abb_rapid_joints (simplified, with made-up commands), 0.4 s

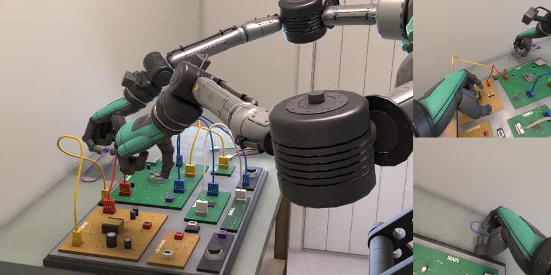R joints 94 23 -110 56 80 -36 53, 709 -111 54, 0 24 -97, 100 -7 -1, 10, tips 17 28 107, 18 62 108, 6 44 74, -10 40 66, -21 39 60. L joints 80 58 -82 116 50 -55 77, 529 114 129, 4 -36 -93, -100 -5 -2, 29, tips 15 -16 124, 15 -76 126, 6 -44 74, -10 -40 66, -21 -39 60. Torso joints 248. Base. Camera 183 1012 514, 25 -91 -32, -97 -26 0
T_ROB_R: MoveAbsJ [94.1,22.6,-110.1,56.3,80.0,-35.6,53.5], v10, fine, tool0;
T_ROB_R: g_MoveTo 9.6;
T_ROB_R: Set_thumb [17.2,28.3,106.8];
T_ROB_R: Set_index [17.8,62.1,108.0];
T_ROB_R: Set_middle [6.4,43.7,74.2];
T_ROB_R: Set_ring [-9.7,40.4,66.0];
T_ROB_R: Set_little [-21.4,38.7,59.7];
T_ROB_L: MoveAbsJ [79.8,58.3,-81.7,116.4,50.3,-54.7,77.3], v10, fine, tool0;
T_ROB_L: g_MoveTo 28.8;
T_ROB_L: Set_thumb [15.3,-15.8,124.5];
T_ROB_L: Set_index [15.4,-75.7,125.5];
T_ROB_L: Set_middle [6.3,-43.6,74.1];
T_ROB_L: Set_ring [-9.8,-40.1,66.0];
T_ROB_L: Set_little [-21.5,-39.2,59.6];
Set_torso [248.4];
Set_base [0.0,0.0,0.0];

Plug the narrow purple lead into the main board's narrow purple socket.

T_ROB_R: MoveAbsJ [90.7,18.0,-109.2,47.0,83.0,-33.5,48.7], v100, fine, tool0;
T_ROB_R: g_MoveTo 7.4;
T_ROB_R: Set_thumb [17.4,29.4,106.9];
T_ROB_R: Set_index [17.9,60.7,108.0];
T_ROB_R: Set_middle [5.4,43.7,74.2];
T_ROB_R: Set_ring [-10.7,40.4,66.0];
T_ROB_R: Set_little [-21.4,39.7,59.7];
T_ROB_L: MoveAbsJ [79.2,57.6,-81.8,116.0,48.8,-55.8,79.9], v20, fine, tool0;
T_ROB_L: g_MoveTo 26.7;
T_ROB_L: Set_thumb [15.4,-17.8,124.3];
T_ROB_L: Set_index [15.4,-74.7,125.5];
T_ROB_L: Set_ring [-9.8,-40.1,66.7];
T_ROB_L: Set_little [-20.5,-39.2,59.6];
Set_base [0.0,0.2,0.0];
